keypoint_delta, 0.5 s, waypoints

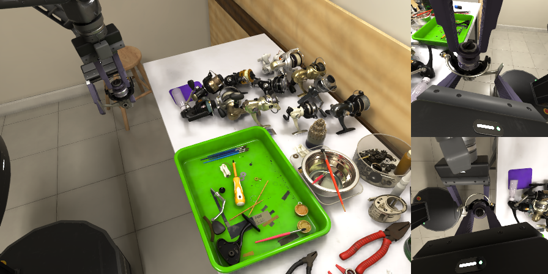R -289 463 680, 3 99 10, 85 -8 51, 34. L -313 554 684, 33 63 -70, -94 15 -32, 87. Camera 660, -6 72 69, 100 8 0

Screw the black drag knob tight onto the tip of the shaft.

R500500500508499504493500495 L500499500508499503491502497
